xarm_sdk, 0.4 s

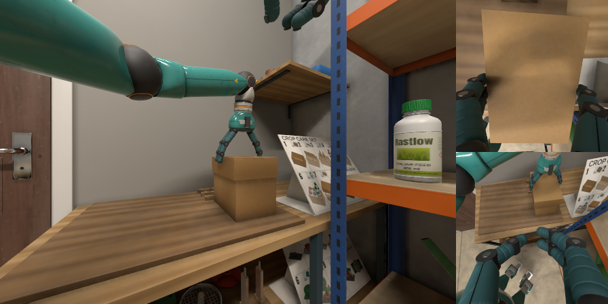R 384 42 373, 47 42 -78, 66 -75 0, 15, tips 0 -16 145, 12 16 147, -12 16 147. L 673 196 179, 13 10 -99, 71 -71 2, 126, tips 0 79 143, 12 -75 145, -12 -76 145. Base. Head 23 0. Camera 183 35 198, 92 39 0, 39 -92 0
right.set_servo_cartesian([383.8, 42.0, 373.0, -179.9, -39.1, 41.0])
right.set_gripper_position(99)
right.move_thumb(0.0, -16.3, 145.4)
right.move_index(11.5, 15.5, 146.9)
right.move_middle(-11.5, 15.5, 146.9)
left.set_servo_cartesian([673.4, 195.7, 179.3, 178.7, -9.5, 45.3])
left.set_gripper_position(850)
left.move_thumb(0.0, 79.4, 143.2)
left.move_index(11.5, -75.4, 145.3)
left.move_middle(-11.5, -75.9, 145.0)
base.move(0.0, 0.0, 0.0)
head.move(22.7, 0.0)

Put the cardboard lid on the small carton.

right.set_servo_cartesian([383.9, 41.9, 372.9, -179.9, -39.1, 41.0])
right.set_gripper_position(101)
right.move_thumb(0.0, -16.4, 145.4)
right.move_index(11.5, 15.1, 146.8)
right.move_middle(-11.5, 15.1, 146.8)
left.set_servo_cartesian([673.1, 195.3, 158.3, 178.7, -9.5, 45.3])
left.set_gripper_position(829)
left.move_thumb(0.0, 66.3, 147.9)
left.move_index(11.5, -65.2, 149.0)
left.move_middle(-11.5, -65.7, 148.6)
base.move(0.3, 0.0, 0.0)
